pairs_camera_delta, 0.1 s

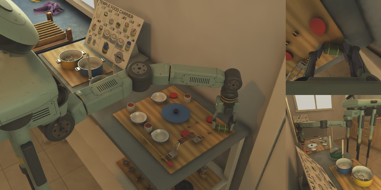R 349 131 1309, 1 78 63, 100 1 -2, 58. Base. Camera 1742, 0 -78 -63

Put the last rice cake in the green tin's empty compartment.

position x=+0 y=+0 z=+0 grip=-4
